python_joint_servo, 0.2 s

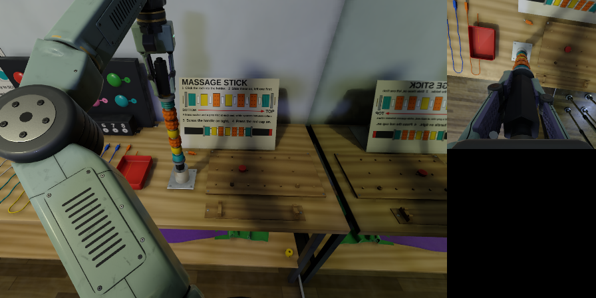R joints -63 113 73 62 76 115 157, 730 277 372, 0 0 -100, 29 -96 0, 27. Torso joints 616. Base. Head 11 42. Camera 238 17 623, 73 15 -67, 20 -98 0
arm.servo_j([-1.093, 1.978, 1.271, 1.075, 1.330, 2.010, 2.746])
arm.gripper.move(0.027)
torso.move(0.616)
base.move(0.000, 0.000, 0.000)
head.move(0.201, 0.728)

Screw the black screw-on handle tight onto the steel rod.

arm.servo_j([-1.094, 1.976, 1.271, 1.078, 1.330, 2.009, 2.745])
arm.gripper.move(0.040)
head.move(0.199, 0.728)
